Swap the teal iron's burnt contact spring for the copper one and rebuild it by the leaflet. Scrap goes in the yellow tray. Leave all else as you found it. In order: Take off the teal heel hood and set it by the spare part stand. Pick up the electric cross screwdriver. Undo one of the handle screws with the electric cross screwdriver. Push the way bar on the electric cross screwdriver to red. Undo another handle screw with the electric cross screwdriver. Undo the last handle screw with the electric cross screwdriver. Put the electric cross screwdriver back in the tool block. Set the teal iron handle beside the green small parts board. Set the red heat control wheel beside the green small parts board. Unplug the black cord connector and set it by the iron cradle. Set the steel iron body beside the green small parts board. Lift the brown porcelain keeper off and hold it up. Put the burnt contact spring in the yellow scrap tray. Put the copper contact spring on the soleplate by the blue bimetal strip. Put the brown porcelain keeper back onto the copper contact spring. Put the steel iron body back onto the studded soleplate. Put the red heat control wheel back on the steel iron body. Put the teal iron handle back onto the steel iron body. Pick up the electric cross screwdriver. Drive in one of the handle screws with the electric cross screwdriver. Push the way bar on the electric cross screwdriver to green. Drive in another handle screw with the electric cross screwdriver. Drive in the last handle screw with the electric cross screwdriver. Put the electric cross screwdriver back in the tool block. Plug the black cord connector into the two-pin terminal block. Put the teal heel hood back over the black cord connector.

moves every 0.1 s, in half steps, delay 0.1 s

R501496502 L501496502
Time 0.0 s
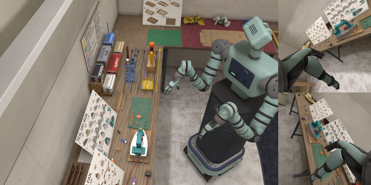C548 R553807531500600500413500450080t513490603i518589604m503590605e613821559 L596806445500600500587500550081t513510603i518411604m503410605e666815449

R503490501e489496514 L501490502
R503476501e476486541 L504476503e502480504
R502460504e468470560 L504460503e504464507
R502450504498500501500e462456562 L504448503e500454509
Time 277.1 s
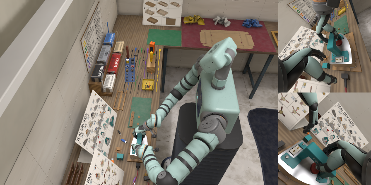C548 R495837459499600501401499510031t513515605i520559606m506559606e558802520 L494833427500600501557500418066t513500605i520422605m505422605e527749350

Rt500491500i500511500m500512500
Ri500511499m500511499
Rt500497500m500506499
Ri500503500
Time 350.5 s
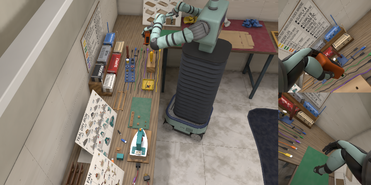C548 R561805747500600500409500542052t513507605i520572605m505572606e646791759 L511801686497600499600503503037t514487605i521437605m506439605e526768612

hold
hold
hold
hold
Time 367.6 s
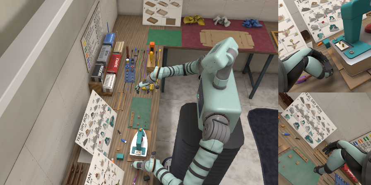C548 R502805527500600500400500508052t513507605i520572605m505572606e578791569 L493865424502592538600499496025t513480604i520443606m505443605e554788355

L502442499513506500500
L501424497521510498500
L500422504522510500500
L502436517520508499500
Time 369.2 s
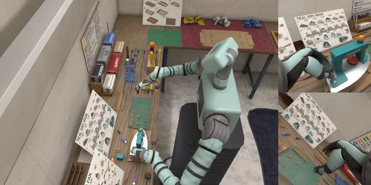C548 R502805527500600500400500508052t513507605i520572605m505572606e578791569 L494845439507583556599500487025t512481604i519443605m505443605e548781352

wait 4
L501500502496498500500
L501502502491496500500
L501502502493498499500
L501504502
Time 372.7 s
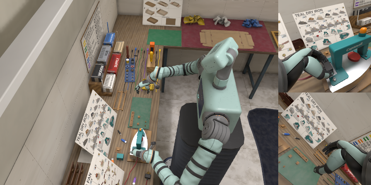C548 R502805527500600500400500508052t513507605i520572605m505572606e578791569 L493850439506585552599499489031t513483605i520440606m505440606e548784355

L501478493t500511500i500488500m500488500
L498462488t500513500i500487500m500487500
L487450484496500500500t500509500
L454462494488500502500e451460505
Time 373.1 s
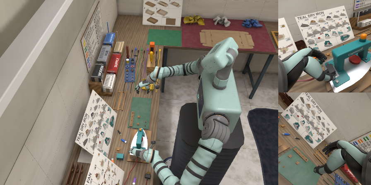C548 R502805527500600500400500508052t513507605i520572605m505572606e578791569 L492842437506586551599499489057t512496605i520426606m506426606e546779351

L422480506477500503500
L408490514471500504500
L407496517471500504500
L419516513475500504500
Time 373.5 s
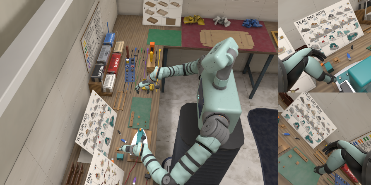C548 R501805527500600500400500508052t513507605i520572605m505572606e578791569 L473841439504594533599499489060t512497605i520425606m506425606e530773362

L438538510479500504500
L469550505
L493548499496498502500e499522532
L504530498
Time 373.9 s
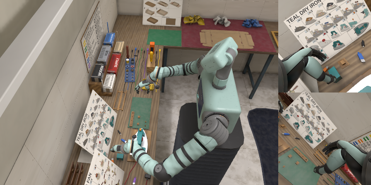C548 R502805527500600500400500508052t513507605i520572605m505572606e578791569 L464851440503597524599499489060t512497605i520425606m506425606e526776373

L504508498
L502500499
hold
hold
hold
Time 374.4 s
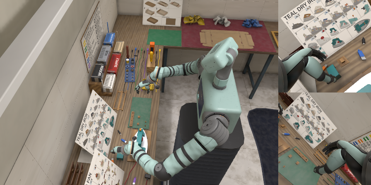C548 R502805527500600500400500508052t513507605i520572605m505572606e578791569 L464852440503597524599500489060t512497605i520425606m506425606e526777374

hold
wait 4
L502526499
L502552499498500501500
L501550497
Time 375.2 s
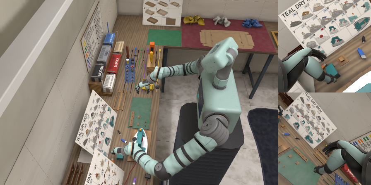C548 R502805527500600500400500508052t513507605i520572605m505572606e578791569 L464857440503597524599500489060t512497605i520425606m506425606e527778375

L503540496
L504528498
L502516499
L502506499
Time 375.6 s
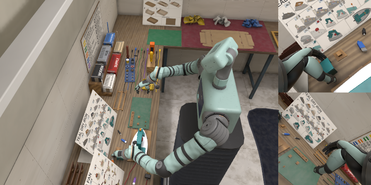C548 R502805527500600500400500508052t513507605i520572605m505572606e578791569 L464865439503597523599500489060t512497605i520425606m506425606e528783380

hold
L502498499
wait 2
Lt500499500i500501500m500503500
Lt500497500i500503500m500505500
Lt500496500
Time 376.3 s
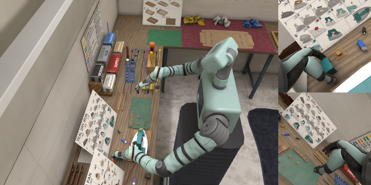C548 R502805527500600500400500508052t513507605i520572605m505572606e578791569 L464866439502597523599500489060t512497605i520425606m505425606e529784381

Li500503500m500505500
Lt500497500i500503500m500505500
Lt500497500i500503500m500506500
Lt500497500i500503500m500506500
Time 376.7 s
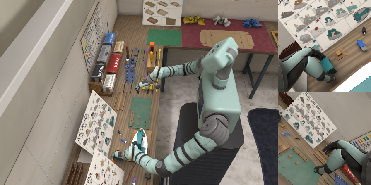C548 R502805527500600500400500508052t513507605i520572605m505572606e578791569 L464866439502597523599500489051t513494605i520429606m505432606e529784381

Lt500496500i500503500m500506500
Li500504500m500506500
Lt500501500i500505500m500501500
Li500505500
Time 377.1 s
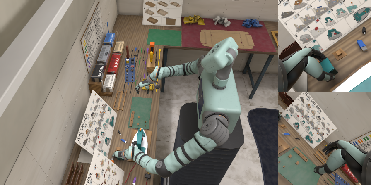C548 R502805527500600500400500508052t513507605i520572605m505572606e578791569 L464866439502597523599500489043t513491605i520433606m505438606e529784381

Li500506499m500500499
Li500506499
Li500505500
Lt500495500i500501500m500502500
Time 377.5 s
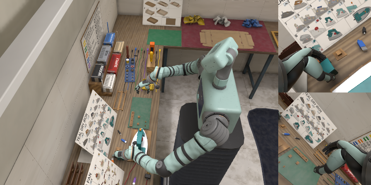C548 R502805527500600500400500508052t513507605i520572605m505572606e578791569 L464866439502597523599500489042t513493605i520439605m505438605e529784381

Lt501487499i500503499m500506499
Lt501480497i499507498m500509497
Lt501480497i499509498
L502496499t501479497i499511498m499511497
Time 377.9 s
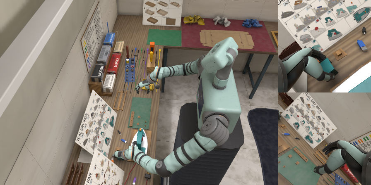C548 R502805527500600500400500508052t513507605i520572605m505572606e578791569 L464866439502597523599500489038t513490605i520439605m506439605e529784381

L502490499
L502482499
L503468501
L502452499e490474476
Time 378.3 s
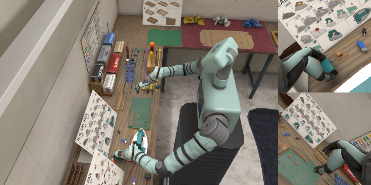C548 R502805527500600500400500508052t513507605i520572605m505572606e578791569 L464865439502597523599500489038t513490605i520440605m505440605e529783380

L502430499e485462467
L504414500e486458460
L523416497e495462455
L543428496
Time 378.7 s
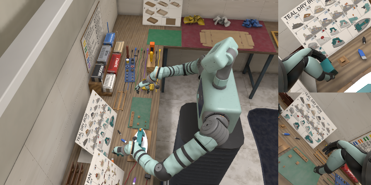C548 R502805527500600500400500508052t513507605i520572605m505572606e578791569 L465848439502597523599501490038t513490605i520440605m505440605e526774370

L568458492500502500500
L589486490
L594496490501504497500
L588498491e533508465
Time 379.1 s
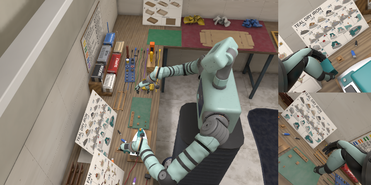C548 R502805527500600500400500508052t513507605i520572605m505572606e578791569 L480841438502597523599501489038t513490605i520440605m505440605e534774360

L569500498500502500500e524508481
L545504508500502500500
L523504515
L511504517
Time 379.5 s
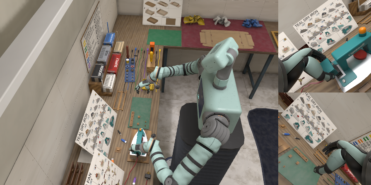C548 R502805527500600500400500508052t513507605i520572605m505572606e578791569 L493841438502597523599501487038t513490605i520440605m505440605e538777357

L504500512
L503498505
hold
hold
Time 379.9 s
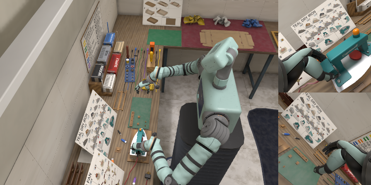C548 R502805527500600500400500508052t513507605i520572605m505572606e578791569 L494842440503597523599500487038t513490605i520440605m505440605e537778359

hold
hold
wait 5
L497502499496500497500
L495506498495498496500
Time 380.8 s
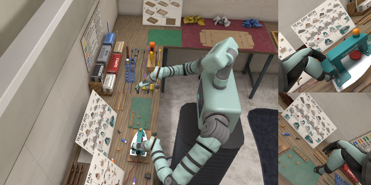C548 R502805527500600500400500508052t513507605i520572605m505572606e578791569 L493843440504597522599499487038t513490605i520440605m505440605e537778359

L495508498496498497500
L497508499
L501508502
L503510501
